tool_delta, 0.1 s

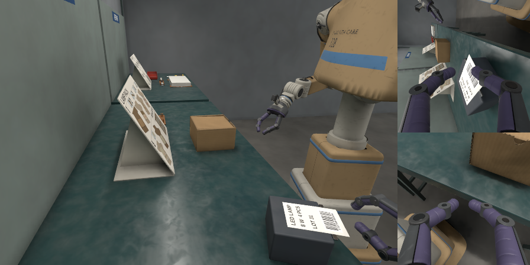R 282 363 902, -62 66 -42, -56 0 83, 15, tips 0 -16 146, 0 15 147. L 315 310 333, -19 38 91, 21 92 -34, 24, tips 0 20 146, 0 -20 147. Base. Camera 422, 1 39 92, 100 -2 0

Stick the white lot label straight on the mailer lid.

R500500500500500500499t500500500i500500500 L489514487496504508501t500500500i500500500 B500500500
